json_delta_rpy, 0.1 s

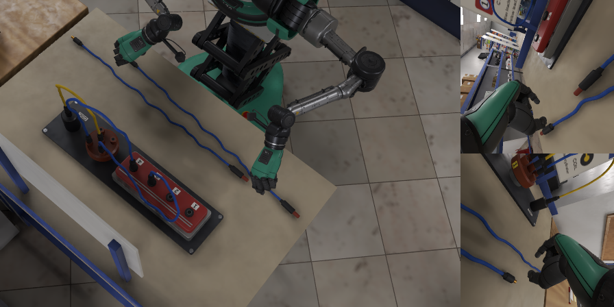R 521 -118 80, -3 -48 -88, 99 -16 6, 19, tips 15 23 124, 15 70 125, 6 44 74, -10 40 66, -22 39 59. L 573 481 79, 6 47 -88, -100 5 -4, 18, tips 15 -23 124, 15 -70 126, 6 -43 74, -10 -40 66, -21 -39 60. Base. Camera 1173 629 1559, -37 -18 -91, -61 78 10

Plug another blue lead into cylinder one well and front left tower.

{"right": {"position": {"x": -8.4, "y": 0.6, "z": -2.8}, "rotation": {"roll": -2.6, "pitch": 1.2, "yaw": 0.9}, "grip": 0.20}, "left": {"position": {"x": -3.7, "y": 18.7, "z": -0.1}, "rotation": {"roll": 2.9, "pitch": 0.2, "yaw": -0.7}}}
